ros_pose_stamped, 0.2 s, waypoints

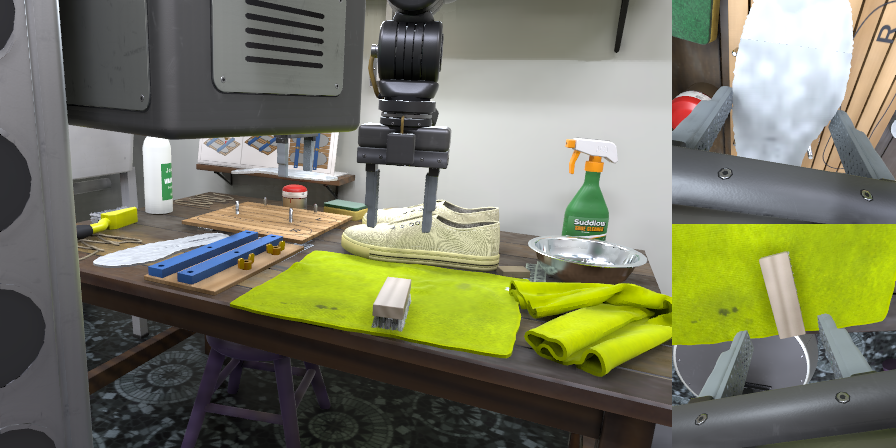R 367 -68 135, 1 0 -100, 43 -90 0, 60. L 659 398 121, 0 0 -100, -99 -17 0, 88. Base. Camera -210 -432 291, 75 61 -24, 64 -77 4
right_pose: {position: {x: 0.3666, y: -0.0684, z: 0.1347}, orientation: {x: -0.975, y: -0.223, z: -0.003, w: 0.000}}
right_gripper: {position: 0.0599}
left_pose: {position: {x: 0.6592, y: 0.3985, z: 0.1213}, orientation: {x: 0.766, y: -0.643, z: -0.002, w: 0.001}}
left_gripper: {position: 0.0879}
base: {forward: 0.0000, left: 0.0000, turn_left: 0.000}

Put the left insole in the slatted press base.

right_pose: {position: {x: 0.3668, y: -0.0684, z: 0.1343}, orientation: {x: -0.975, y: -0.223, z: -0.002, w: 0.000}}
left_pose: {position: {x: 0.6649, y: 0.3970, z: 0.0730}, orientation: {x: 0.764, y: -0.645, z: -0.001, w: 0.000}}
left_gripper: {position: 0.0782}
base: {forward: 0.0002, left: 0.0000, turn_left: 0.000}
